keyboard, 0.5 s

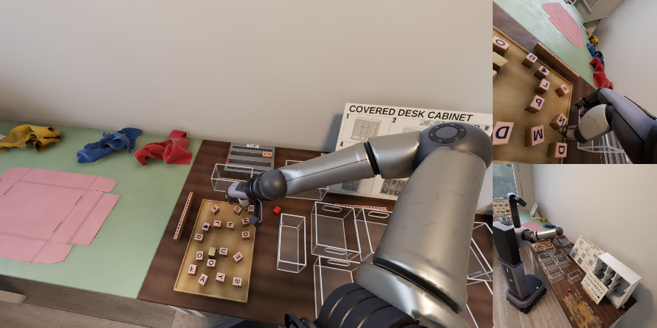R -29 560 318, -3 100 2, -86 -4 51, 17, tips 12 19 104, 13 60 105, 6 37 62, -9 34 55. Base. Head -20 49. Camera 612, 0 76 66, 100 0 0

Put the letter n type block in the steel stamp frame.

> f18 w1 x1
